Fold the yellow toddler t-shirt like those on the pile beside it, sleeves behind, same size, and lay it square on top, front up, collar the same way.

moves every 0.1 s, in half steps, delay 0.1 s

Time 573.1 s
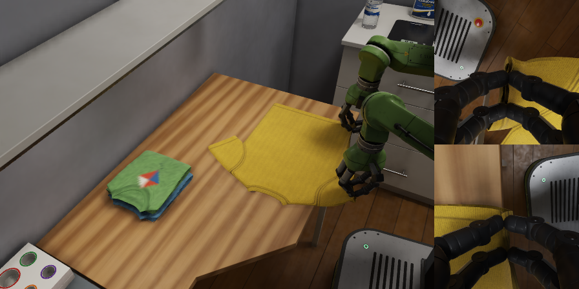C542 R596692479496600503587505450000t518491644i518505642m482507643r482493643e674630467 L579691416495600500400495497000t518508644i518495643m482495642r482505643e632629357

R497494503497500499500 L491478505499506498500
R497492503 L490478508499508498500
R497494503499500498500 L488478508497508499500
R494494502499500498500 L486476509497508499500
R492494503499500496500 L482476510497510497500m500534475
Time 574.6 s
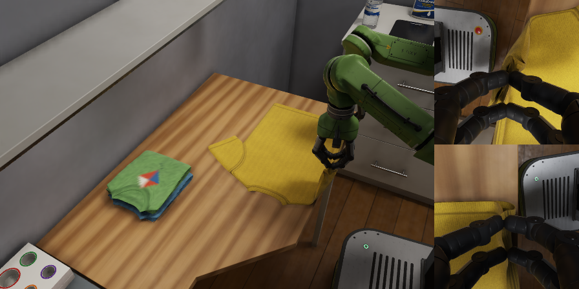C542 R591688481504600497587495450000t518491644i518505642m482507643r482493643e663631467 L565675425503600495405505530000t518507644i518495643m482496642r482505643e616628376

R487498506496500495500m500463474 L465490522496524495500
R487498506496500495500 L463494523498524494500
R488498508498500494500 L465496522498524494500
R490500508497500492500t500527484m500463473r500537473 L465498522496526495500r500465474
R489500506496500493500 L465502522496524495500
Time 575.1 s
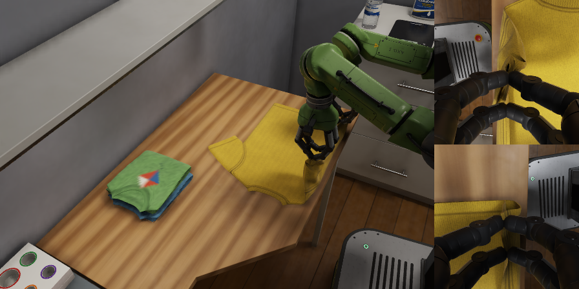C542 R587687484509599495586489450000t518491644i518505642m482507643r482493644e656632469 L555673431508599490415512551000t518507644i518495643m482496642r482505643e606625386

R487500506496500495500 L465504522499524496500
R489502506496500495500t500527483i500465475 L467508522499524496500
R489502506498500494500 L469510521496522495500t501475484m500535475
R489502506498500494500 L469512521496520495500
R489504506499500496500 L470514519499520496500t500502503i500496505m500497504r500502504
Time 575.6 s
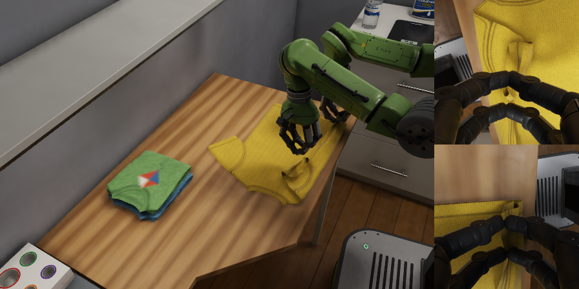C542 R584688485515598491585482451000t518492644i518506642m482507643r482493643e649631470 L546675437510598485428518567000t518506643i518497642m482495642r482505642e596622395

R491504505497500497500 L474514517499520496500m500498504
R493504504497500497500 L476516517499518496500t500499502i500499504m500499503r500500503
R495504504499500496500 L481516513499514498500t500496501i500502501m500503501r500497501
L489510506500508500500t500488494i500517491m500517491r500482491
L498502501t500475485i500535477m500535477r500465477
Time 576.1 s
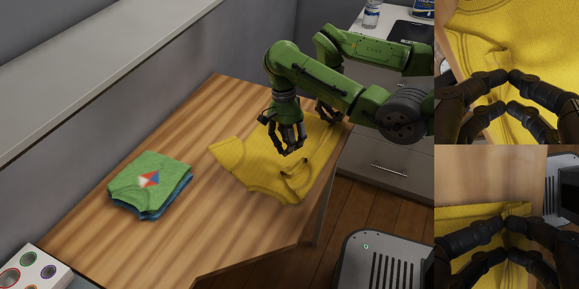C542 R582689487519598489585478451000t518492644i518506642m482507643r482493643e644631472 L539679442512597481441522578000t518507647i518494647m482493647r482507647e588620402

Lt500480489i500528483m500528483r500472483
Lt500488494i500518491m500518491r500482491
L502498499500500500500t500496498i500507497m500507497r500493497
Lt500498498i500504498m500504498r500496498
Lt500498498i500504498m500504498
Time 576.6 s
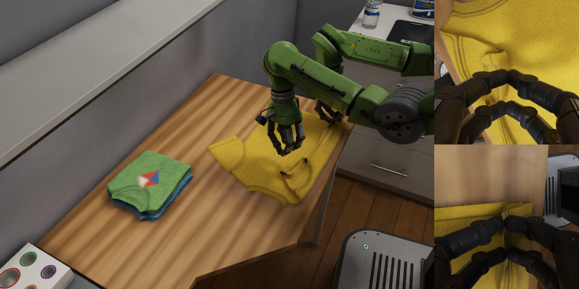C542 R582689487519598489585478451000t518492644i518506642m482507643r482493643e644631472 L539679442511597481442522578000t518506647i518495647m482495646r482505647e588620402

Li500504498m500504498r500496497
L501500497
hold
Li500503498
Lt500497499
Lm500503498
hold
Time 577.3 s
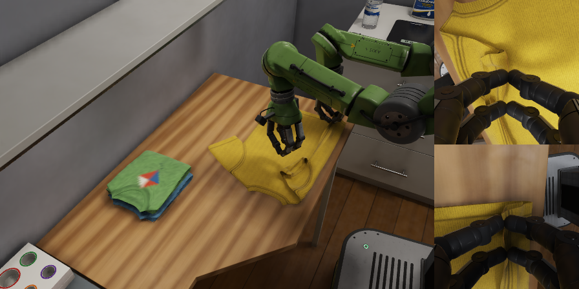C542 R582689487519598489585478451000t518492644i518506642m482507643r482493643e644631472 L538680442512597481442522578000t518507646i518494646m482494646r482507646e588620402

hold
R498498501 L507502496503500501500
R496500501499500498500 L513508489506500504500
R495500504 L516512486508500506500
R495500504 L516514486510500505500
R493498504499500498500 L516514486510500505500
R492500503 L518514485511498507500
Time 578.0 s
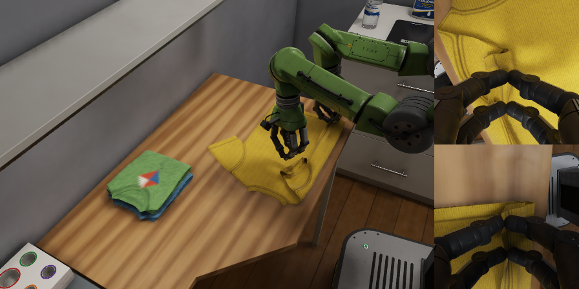C542 R581690488520597489584477452000t518492644i518506642m482507643r482493643e642631473 L541682440508599486441516579000t518507646i518494646m482494646r482506646e593623397

R492500503 L516516486511498507500
R493502504497500499500 L516516486511500507500
R493502504 L514514487511500507500
R493502504 L513516489511500507500r500496499
R495502504 L510516492508500506500t500498499
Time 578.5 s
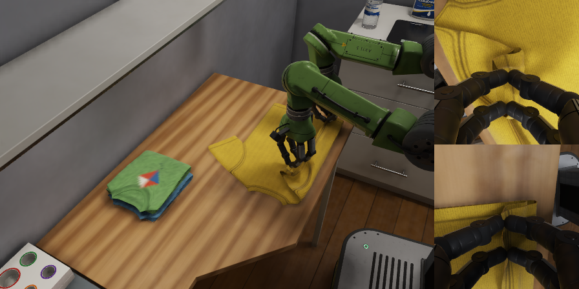C542 R578690489522597487584475452000t518492644i518506642m482507643r482493643e638630474 L544686437503600495440505580000t518507646i518494646m482494646r482506646e601628390

R493502504499500498500 L508514493506500504500
R494502502 L505514496505500502500r500496498
R494502502 L503512497
R497504503 L503512497
R497504503 L505512496t500486493i500520489m500520489r500480489
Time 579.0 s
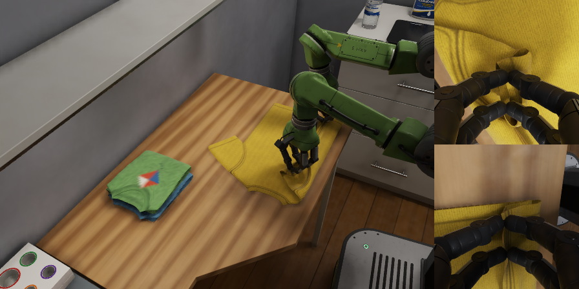C542 R577691490523596487584474452000t518492644i518506642m482507643r482493643e636630475 L546690436500600501440499580000t518507646i518494646m482494646r482506646e605630386

R499504503 L504510499t500474484i500536475m500535475r500464475
R498504501 L504508499t500469478i500542465m500542466r500458465
R498506501 L502506499498500501500t500469478
R498504501 L502506499r500458466
Lt500469479i500542466
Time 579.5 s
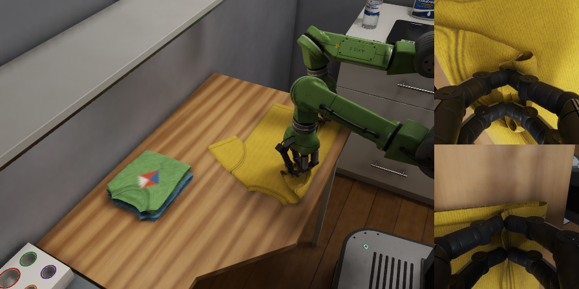C542 R576693491523596487584474452000t518492644i518506642m482507643r482493643e635630475 L546693436500600500440500580000t518505645i518496645m482496645r482504645e606630386

Lm500542467
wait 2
Lt500469479i500543466r500457466
L500500500
L499500503i500543465
L498498505r500457465
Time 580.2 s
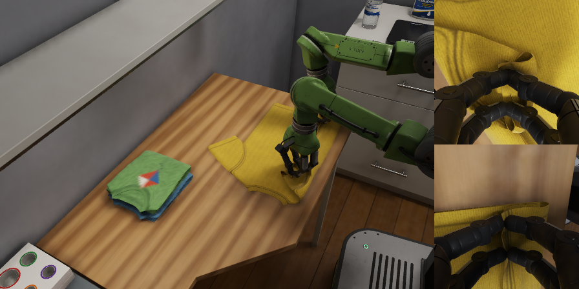C542 R575693491523597487584474452000t518492644i518506642m482507643r482493643e634630475 L546693436500600500440500580000t518505645i518496645m482496645r482504646e605630386

L494498508m500543466
L494500508
L492500509
L491498511
L491498511
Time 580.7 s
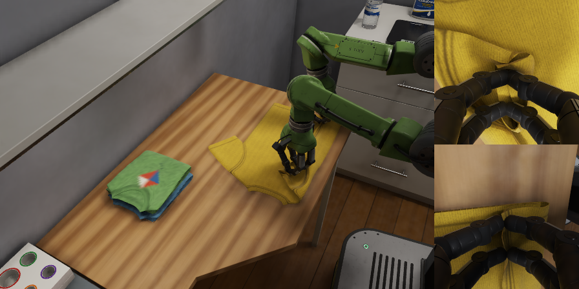C542 R575693491523597487584474452000t518492644i518506642m482507643r482493643e634630475 L545693438500600500440500580000t518505645i518496645m482496645r482504646e603630388

L493500511
L491498511
L490498514
L491498511
L491498511
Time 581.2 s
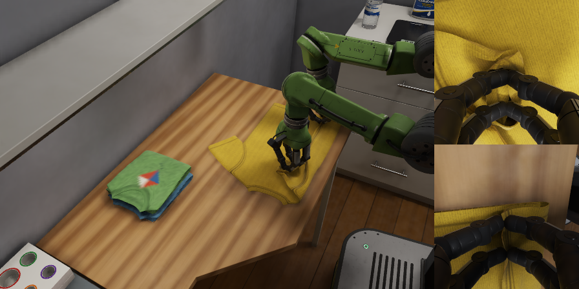C542 R575693491523597487584474452000t518492644i518506642m482507643r482493643e634630475 L542693442500600500440500580000t518505645i518496645m482496645r482504646e600629390

L493500511
L493500511
L496498508
L496498506
hold
